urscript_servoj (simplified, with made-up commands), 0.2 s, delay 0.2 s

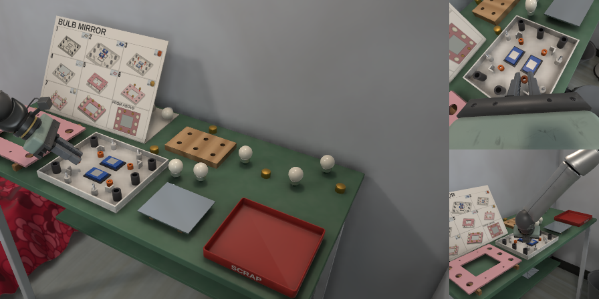R joints -45 40 -10 102 -51 53 -51, 546 192 57, 42 -57 -71, -81 -59 0, 15. Torso joints 414. Base. Camera -29 -535 702, 72 37 -58, 48 -88 3
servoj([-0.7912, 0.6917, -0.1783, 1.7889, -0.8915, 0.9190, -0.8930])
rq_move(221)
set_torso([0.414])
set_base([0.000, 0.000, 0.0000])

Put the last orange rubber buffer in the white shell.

servoj([-0.8141, 0.7525, -0.2042, 1.7835, -0.8945, 0.8835, -0.8474])
rq_move(238)
